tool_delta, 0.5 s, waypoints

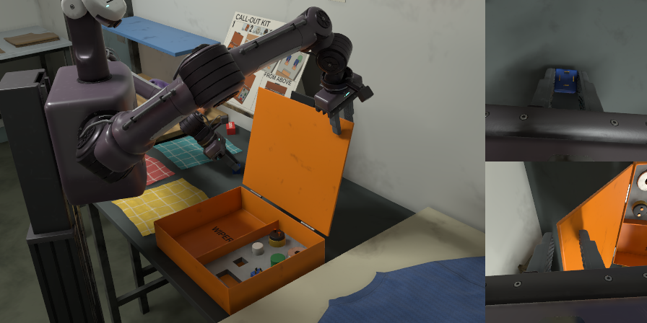R 210 512 1181, 17 93 33, -76 34 -56, 32. L -70 836 1630, 64 77 0, 0 0 -100, 27. Base. Camera 1646, -2 45 89, 100 6 0

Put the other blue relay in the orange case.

R500499501500500500499 L508575435463485551497 B500500500
